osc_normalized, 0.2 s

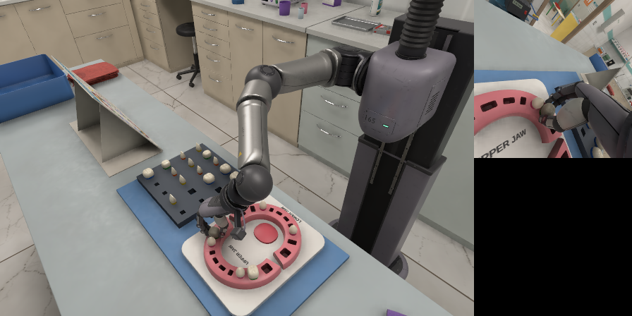R 613 -91 58, 0 0 -100, 47 -88 0, 20, tips 13 23 105, 20 55 105, 5 56 105, -8 36 47. Base. Camera 837 300 645, -47 -61 -64, -76 64 -5

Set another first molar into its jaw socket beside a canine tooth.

[0.002, 0.000, 0.024, 0.000, 0.000, 0.000, 0.43, -0.006, -0.073, 0.015, 0.004, 0.036, 0.005, 0.001, 0.045, 0.011, 0.000, 0.000, 0.000, 0.000, 0.000, 0.000]
